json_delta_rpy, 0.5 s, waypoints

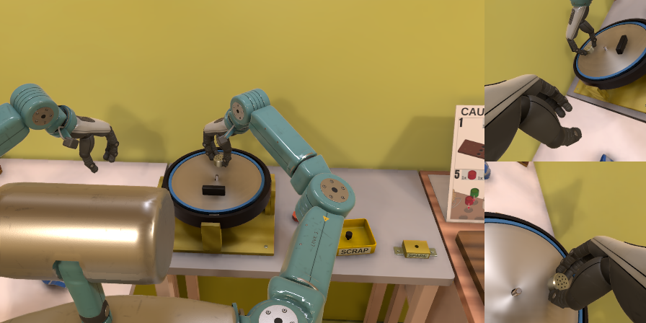R 693 -202 114, 0 0 -100, 83 56 0, 27, tips 15 23 125, 24 65 126, 7 65 126. L 605 67 199, 0 0 -100, -76 65 0, 30, tips 15 -24 124, 21 -70 125, 4 -70 125. Base. Camera -269 -150 861, 78 -9 -62, -12 -99 -1

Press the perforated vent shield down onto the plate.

{"right": {"position": {"x": -0.4, "y": -0.6, "z": 1.8}, "rotation": {"roll": 0.1, "pitch": 0.3, "yaw": 0.8}, "grip": 0.01, "thumb": {"thumb_x": 0.5, "thumb_y": 14.8, "thumb_z": -3.1}, "index": {"index_x": -1.0, "index_y": -6.0, "index_z": -2.1}, "middle": {"middle_x": -0.3, "middle_y": -6.2, "middle_z": -2.7}}, "left": {"position": {"x": -0.1, "y": -0.1, "z": 0.0}, "thumb": {"thumb_x": -0.2, "thumb_y": -0.1, "thumb_z": 0.0}, "index": {"index_x": 0.0, "index_y": -0.7, "index_z": 0.5}, "middle": {"middle_x": 0.7, "middle_y": -0.2, "middle_z": 0.4}}, "base": {"forward": 0.1, "left": -0.1, "turn_left": 0.0}}
